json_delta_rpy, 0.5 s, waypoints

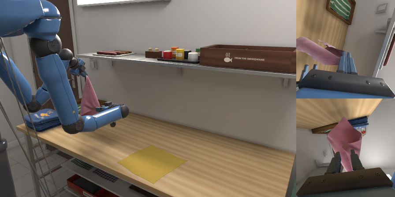R 516 -44 218, 21 96 -17, -98 21 -1, 32. L 532 82 416, 73 21 -64, 66 2 75, 2. Base. Camera -509 -1057 724, 80 51 -30, 53 -84 -2

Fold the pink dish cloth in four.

{"right": {"position": {"x": 2.3, "y": 37.2, "z": -7.6}, "rotation": {"roll": 0.0, "pitch": 0.1, "yaw": -0.1}}, "left": {"position": {"x": 0.2, "y": 0.0, "z": 0.0}, "rotation": {"roll": 0.0, "pitch": 0.0, "yaw": -0.1}, "grip": 0.00}, "base": {"forward": 0.0, "left": 0.1, "turn_left": 0.0}}
